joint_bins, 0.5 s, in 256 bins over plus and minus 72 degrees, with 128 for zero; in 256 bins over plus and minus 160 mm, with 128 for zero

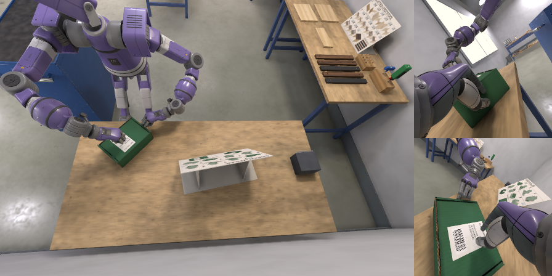R joints 108 21 -97 81 115 -49 -50, 493 66 125, -1 5 -100, -12 99 5, 9, tips 15 30 124, 15 64 126, 6 44 74, -10 40 66. L joints 7 58 -10 111 127 -43 -90, 359 174 55, 21 -53 -82, -31 76 -57, 7, tips 15 -31 124, 16 -63 126, 7 -43 74, -10 -40 66. Torso joints 445. Base. Camera 934 433 1039, -44 9 -89, 4 100 8

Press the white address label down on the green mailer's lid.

128 128 128 128 128 128 128 24 128 128 128 128 128 128 128 128 128 128 128 128 135 126 123 126 125 128 132 20 128 128 128 128 128 128 128 128 128 128 128 128 128 128 128 128
